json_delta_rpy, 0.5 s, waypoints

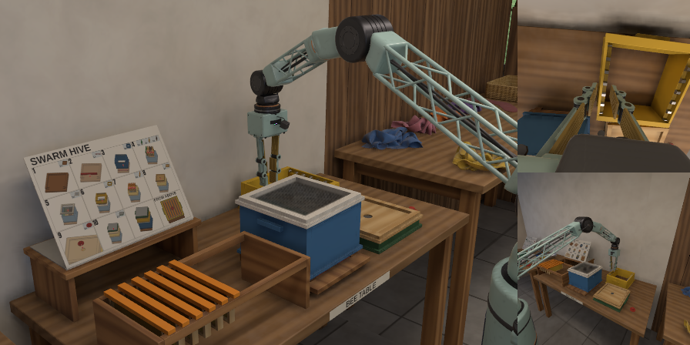R 1026 -191 154, -3 1 -100, -7 -100 0, 34. Base. Camera -290 1264 874, 64 -69 -34, -73 -68 -1

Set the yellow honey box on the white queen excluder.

{"arm": {"position": {"x": 5.2, "y": 1.2, "z": -86.6}, "rotation": {"roll": -0.3, "pitch": -1.4, "yaw": 0.8}}}
